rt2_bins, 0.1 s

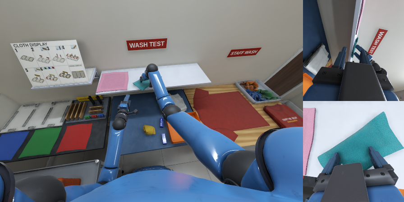R 796 -37 1184, 55 15 -82, 27 -96 0, 92. L 599 115 1173, 97 -18 -14, 14 -3 99, 44. Base. Head -6 52. Camera 104 -8 1761, 61 -7 -79, -11 -99 0

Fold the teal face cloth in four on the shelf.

0 127 128 128 128 128 141 6 128 128 128 128 128 128 137 128 128 128 128 128
